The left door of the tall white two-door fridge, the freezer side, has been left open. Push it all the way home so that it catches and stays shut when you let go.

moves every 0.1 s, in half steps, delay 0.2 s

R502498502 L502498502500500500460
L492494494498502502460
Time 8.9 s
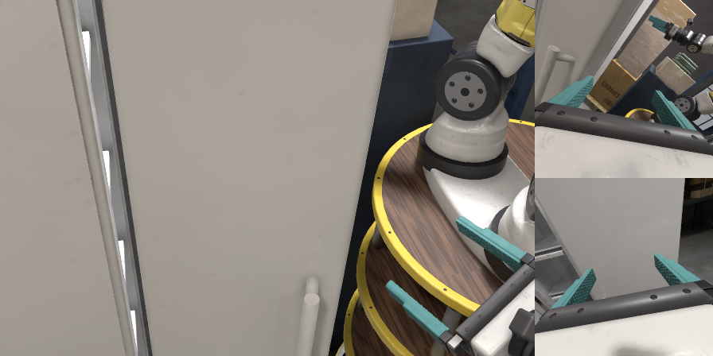C543 R480608499403520483483499598110e625562488 L555649379448518584574459554110e615571374

L479490479496502508460
R502500502 L462486464495504512500
L444482457495506516500
L430480458493506518460
L420482463493506518460
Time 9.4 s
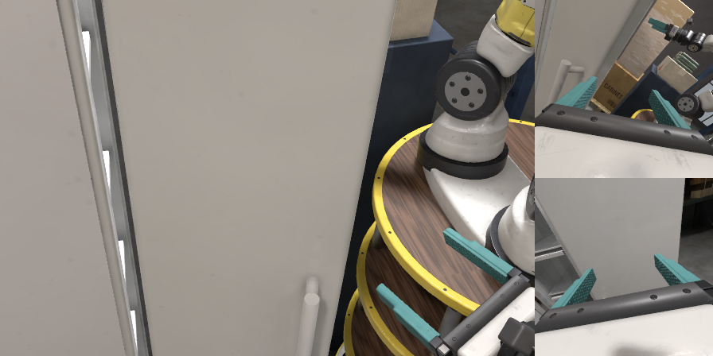C543 R480608499403520483483499598110e625562488 L550647375449517584577464554098e613572371

L415484473493506518460
L411486485491506519463
L416488501491506521500
L427492518491506521500
L446494529493504518500
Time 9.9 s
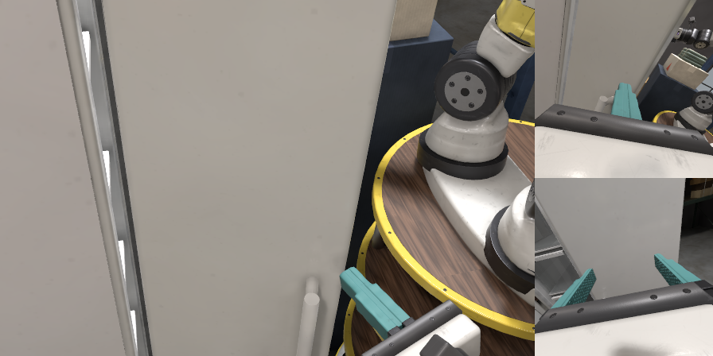C543 R480608499404520483483499598110e625562488 L528643365453516587585481550000e603580362

L468494534493504514500
L486496527495502510500
L497498514
hold
L502498502500500500500
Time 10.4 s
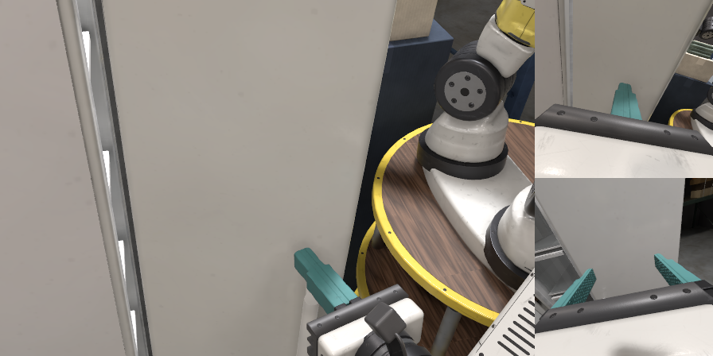C543 R480608499403520483483499598110e625562487 L515642371455515588589498546000e598582362

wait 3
L504498504
hold
hold
L502498504
L505498520
L508498541
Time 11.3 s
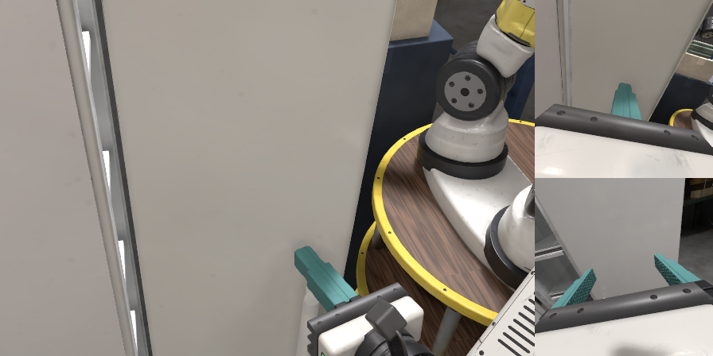C543 R480608499403520483483499598110e625562487 L515642371455514588589498546000e598582362

L512498561500496500500
L514500575500490500500
L510498595502486500500
L504498602502484500500
L494498606502484500500
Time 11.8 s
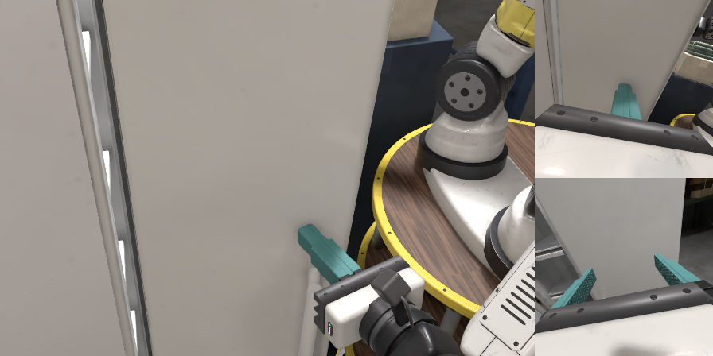C543 R480608498403520483483499598110e625562487 L517642383451514586587498550000e602576369

L486498605500484500500
L474498605500484500500
L464498602502484500500
L452498595502484500500
L443498589502484500500
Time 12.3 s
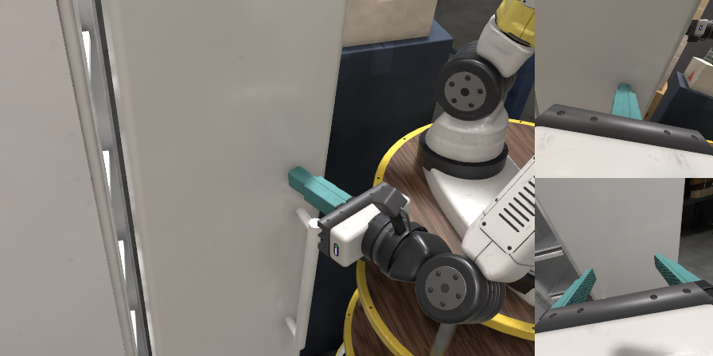C543 R480608499403520483483499599110e625562487 L513642409437513577577497564000e608567384

L431498582502482500500
L423500576502482500500
L416500565502482500500
L410498557502482500500
L407498545502482502500
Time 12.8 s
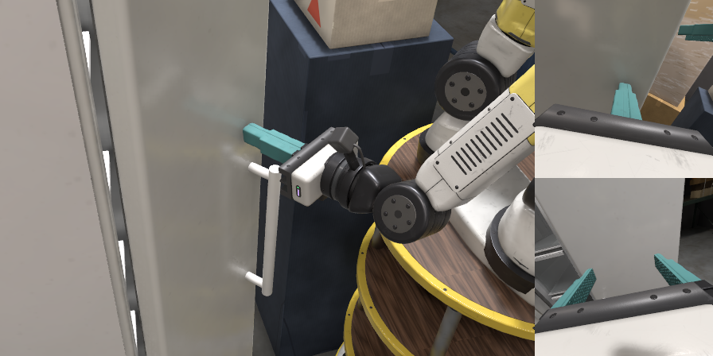C543 R480608499403520483483499599110e625562487 L496642431425511565565495576000e603566389

L408498533502482502500e436524492
L419498521500484500500e444522495
L433496512500486500500
L450496505502490502500
L462496502502492502500
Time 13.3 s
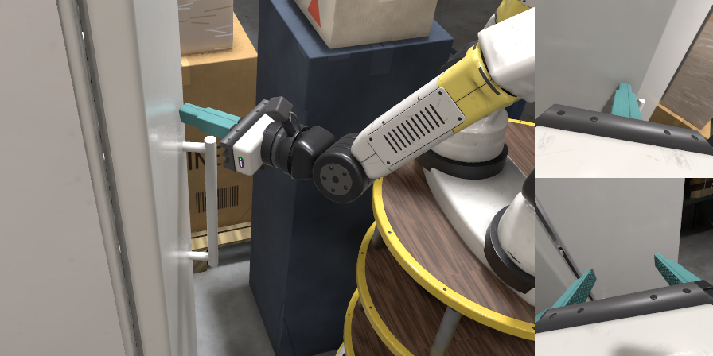C543 R480608499403520483483499599110e625562487 L472642440415510552552494585000e588571388

L470498498
L478498497
L488498495
hold
L494498498500498500500
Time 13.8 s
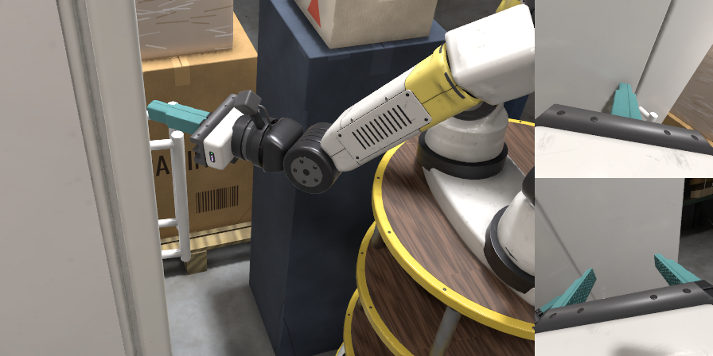C543 R480608499403520483483499598110e625562487 L462642441412509547547494588000e581574388

hold
hold
L518496493
L545496489500498500540
L573494490500500500540
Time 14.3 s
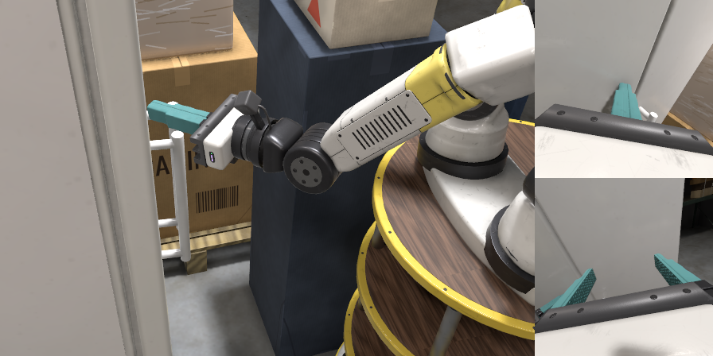C543 R480608499403520483483499598110e625562488 L462642441412509547547494588000e581574388

L585494489500500500540
L587494487500500500540
L581494489500500500540
L567496492500500500540
L551498493500500500540
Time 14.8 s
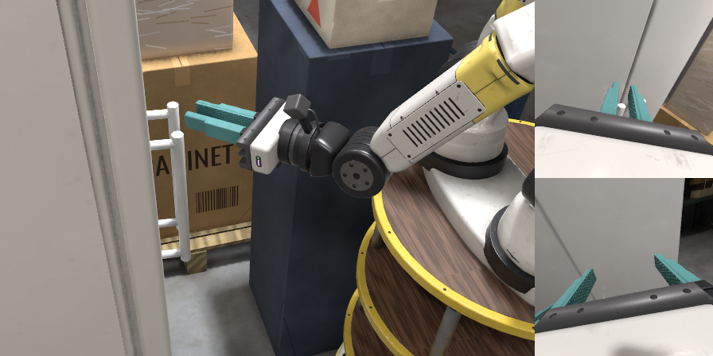C543 R480608499404520483483499598110e625562487 L479641438412509546546494589030e595567392

L528498498500502500540
L510498501500502500522
hold
hold
hold
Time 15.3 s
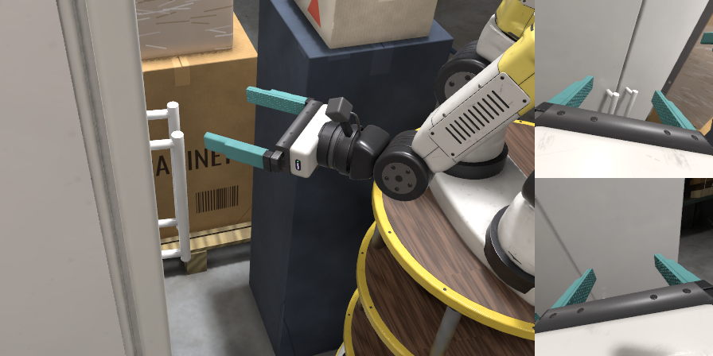C543 R480608499404520483483499598110e625562488 L490640436412509547546494588110e603564395

hold
hold
hold
hold
hold
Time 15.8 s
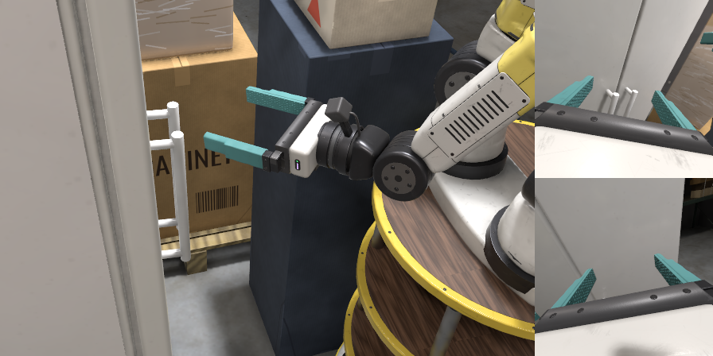C543 R480608499404520483483499598110e625562488 L490640436412509547546494588110e603564395

hold
hold
hold
hold
hold
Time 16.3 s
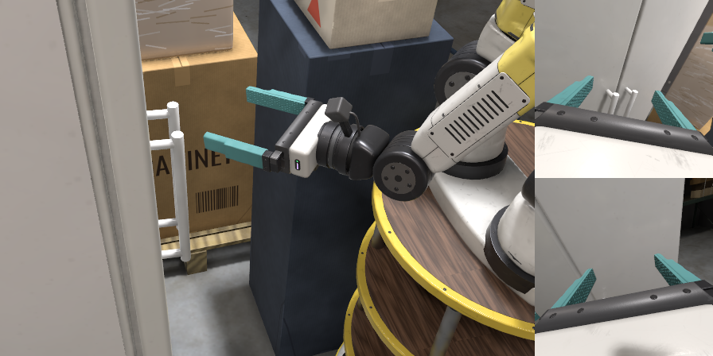C543 R480608499404520483483499598110e625562487 L490640436412509547547494588110e603564395

done
